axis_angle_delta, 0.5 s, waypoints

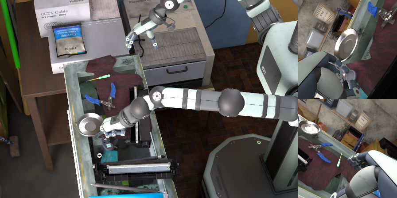R 559 -188 158, 4 25 -97, 99 -16 0, 81, tips 13 -11 103, 17 89 104, 3 89 106, -10 90 103. L 717 78 20, 2 8 -100, -95 31 1, 11, tips 15 -23 90, 14 -55 92, 6 -37 54, -8 -35 49. Camera 828 1009 1500, -15 -58 -80, -98 21 2

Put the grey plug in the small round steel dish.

right position: 0.0 0.0 0.0; rotation: -0.99 0.15 0.04 0.1; thumb: 0.0 0.0 -0.1; index: 0.0 0.0 0.1; middle: 0.0 0.1 0.0; ring: 0.0 0.0 0.0
left position: 0.1 0.0 1.9; rotation: -0.18 0.90 -0.39 0.1; gripper: 0.0; thumb: 0.0 -0.3 -0.2; index: 0.0 0.5 -0.2; middle: 0.0 0.0 0.0; ring: 0.0 0.0 0.0
